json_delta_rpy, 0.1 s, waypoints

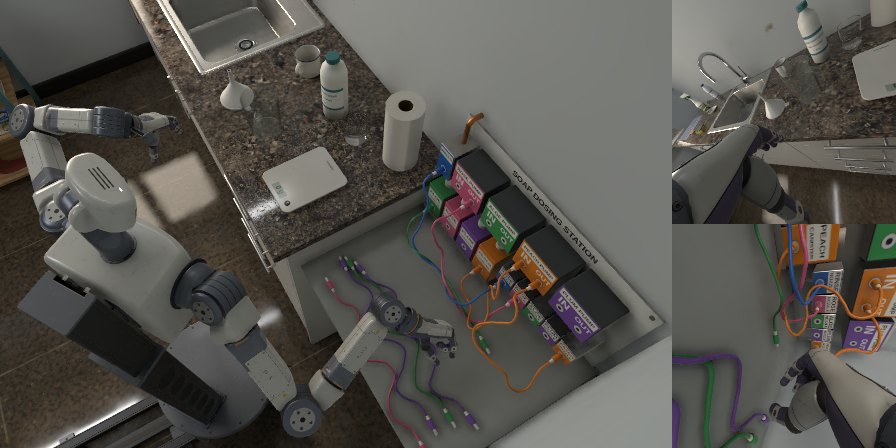R 258 -727 74, -46 -57 -68, 79 -61 -2, 16, tips 15 25 124, 15 68 125, 6 43 74, -10 40 66, -21 39 59. L 401 199 272, 0 0 -100, -100 0 0, 96, tips 15 12 123, 21 -106 124, 4 -106 125, -13 -107 122, -28 -104 102. Base. Camera -152 -688 1375, 42 26 -87, 47 -88 -4

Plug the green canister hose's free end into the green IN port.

{"right": {"position": {"x": 66.9, "y": -34.4, "z": -30.6}, "rotation": {"roll": -2.2, "pitch": 0.7, "yaw": -2.4}, "thumb": {"thumb_x": -0.3, "thumb_y": -0.5, "thumb_z": 0.0}, "index": {"index_x": -0.3, "index_y": 0.0, "index_z": -0.1}, "middle": {"middle_x": 0.0, "middle_y": 0.3, "middle_z": -0.6}, "little": {"little_x": 0.3, "little_y": 0.0, "little_z": 0.1}}, "left": {"position": {"x": 0.5, "y": -1.1, "z": -1.0}}, "base": {"forward": 0.4, "left": -0.2, "turn_left": 0.0}}
